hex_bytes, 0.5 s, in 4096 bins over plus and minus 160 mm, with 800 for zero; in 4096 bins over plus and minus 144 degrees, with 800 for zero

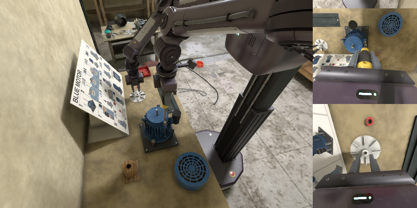R -158 757 796, 0 100 -1, 97 1 23, 26. L 25 463 433, 1 100 -1, 15 -1 -99, 32. Base. Camera 821, -2 75 66, 100 3 0

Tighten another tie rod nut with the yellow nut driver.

800800800800800800C347F58108017F78009C6FFF800800800
